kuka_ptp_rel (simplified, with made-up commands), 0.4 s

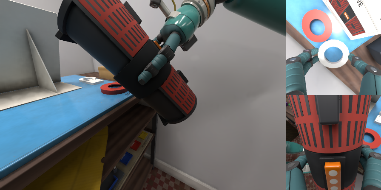R joints 68 60 -28 126 -85 71 -109, 412 -47 910, -1 70 -72, 100 0 -1, 104, tips 0 -61 146, 12 60 147, -12 60 147. L joints 115 100 -99 65 109 -85 -4, 482 619 912, 0 0 -100, -99 -14 0, 74, tips 0 47 146, 12 -45 147, -12 -44 147. Torso joints 385. Base. Head -9 23. Camera 187 -15 945, 91 -15 -39, -16 -99 0

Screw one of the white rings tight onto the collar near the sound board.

R: PTP_REL {A1 0.06, A2 0.11, A3 0.13, A4 0.14, A5 0.00, A6 -0.03, A7 0.03}
R: GRIP(89.1)
L: PTP_REL {A1 0.39, A2 0.34, A3 0.38, A4 0.55, A5 -0.36, A6 -0.59, A7 0.42}
L: GRIP(59.1)
